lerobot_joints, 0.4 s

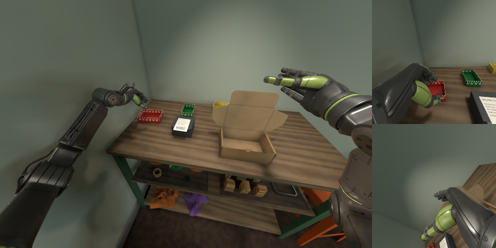R joints 46 43 3 143 35 -89 124, 448 -244 414, 75 66 4, 66 -75 -4, 96, tips 15 -12 123, 21 106 124, 4 106 125, -13 107 122, -28 104 102. L joints 63 33 -34 75 49 -55 42, 712 218 193, 37 -49 -79, -93 -22 -30, 35, tips 15 -22 124, 21 -72 126, 4 -73 125, -12 -73 122, -27 -75 109. Torso joints 350. Base. Head 0 37. Camera 109 0 513, 80 0 -61, 0 -100 0
{"right_j1.pos": 46.0, "right_j2.pos": 43.0, "right_j3.pos": 3.4, "right_j4.pos": 143.2, "right_j5.pos": 35.5, "right_j6.pos": -88.8, "right_j7.pos": 124.4, "right_grip.pos": 100, "right_thumb_x.pos": 14.9, "right_thumb_y.pos": -12.0, "right_thumb_z.pos": 123.1, "right_index_x.pos": 21.1, "right_index_y.pos": 105.6, "right_index_z.pos": 124.2, "right_middle_x.pos": 3.9, "right_middle_y.pos": 106.3, "right_middle_z.pos": 125.3, "right_ring_x.pos": -12.6, "right_ring_y.pos": 106.7, "right_ring_z.pos": 121.6, "right_little_x.pos": -28.2, "right_little_y.pos": 104.3, "right_little_z.pos": 102.2, "left_j1.pos": 62.9, "left_j2.pos": 33.2, "left_j3.pos": -34.3, "left_j4.pos": 75.4, "left_j5.pos": 48.9, "left_j6.pos": -55.5, "left_j7.pos": 41.7, "left_grip.pos": 37, "left_thumb_x.pos": 14.6, "left_thumb_y.pos": -22.0, "left_thumb_z.pos": 124.1, "left_index_x.pos": 21.0, "left_index_y.pos": -72.2, "left_index_z.pos": 125.5, "left_middle_x.pos": 4.1, "left_middle_y.pos": -72.7, "left_middle_z.pos": 125.0, "left_ring_x.pos": -12.4, "left_ring_y.pos": -73.5, "left_ring_z.pos": 121.7, "left_little_x.pos": -27.5, "left_little_y.pos": -75.3, "left_little_z.pos": 108.8, "t1.pos": 350.3, "forward.pos": 0.0, "left.pos": 0.0, "turn_left.pos": 0.0, "pan.pos": 0.0, "tilt.pos": 37.2}

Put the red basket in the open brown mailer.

{"right_j1.pos": 46.0, "right_j2.pos": 43.0, "right_j3.pos": 3.4, "right_j4.pos": 143.2, "right_j5.pos": 35.5, "right_j6.pos": -88.8, "right_j7.pos": 124.4, "right_grip.pos": 100, "right_thumb_x.pos": 14.9, "right_thumb_y.pos": -12.0, "right_thumb_z.pos": 123.1, "right_index_x.pos": 21.1, "right_index_y.pos": 105.6, "right_index_z.pos": 124.3, "right_middle_x.pos": 3.9, "right_middle_y.pos": 106.3, "right_middle_z.pos": 125.3, "right_ring_x.pos": -12.6, "right_ring_y.pos": 106.7, "right_ring_z.pos": 121.6, "right_little_x.pos": -28.2, "right_little_y.pos": 104.3, "right_little_z.pos": 102.2, "left_j1.pos": 67.4, "left_j2.pos": 30.8, "left_j3.pos": -39.5, "left_j4.pos": 64.5, "left_j5.pos": 52.1, "left_j6.pos": -52.9, "left_j7.pos": 22.1, "left_grip.pos": 38, "left_thumb_x.pos": 14.6, "left_thumb_y.pos": -21.3, "left_thumb_z.pos": 124.2, "left_index_x.pos": 20.9, "left_index_y.pos": -72.6, "left_index_z.pos": 125.6, "left_middle_x.pos": 4.1, "left_middle_y.pos": -72.9, "left_middle_z.pos": 125.0, "left_ring_x.pos": -12.5, "left_ring_y.pos": -73.6, "left_ring_z.pos": 121.7, "left_little_x.pos": -27.4, "left_little_y.pos": -75.8, "left_little_z.pos": 109.1, "t1.pos": 350.2, "forward.pos": 0.0, "left.pos": 0.0, "turn_left.pos": 0.0, "pan.pos": 0.0, "tilt.pos": 37.2}
